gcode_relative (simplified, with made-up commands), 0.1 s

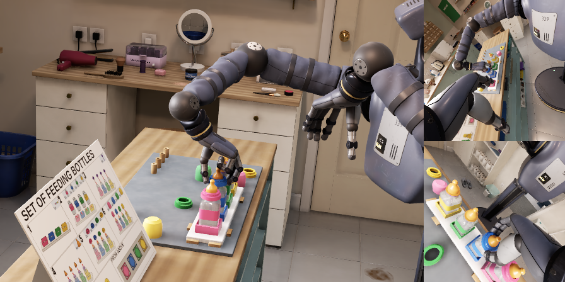R 496 -160 128, 0 -1 -100, -100 8 0, 42, tips 16 16 125, 24 74 125, 6 73 125, -10 43 56, -22 41 51. L 370 200 342, 0 0 -100, -9 100 0, 96, tips 15 12 123, 21 -106 124, 4 -106 125, -13 -107 122, -28 -104 102. Camera 1022 1429 784, -29 -91 -32, -96 28 7

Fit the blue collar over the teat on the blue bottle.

T1 G91 G1 X0.7 Y0.1 Z-0.1 A0.0 B-0.2 C-11.8 S27.6
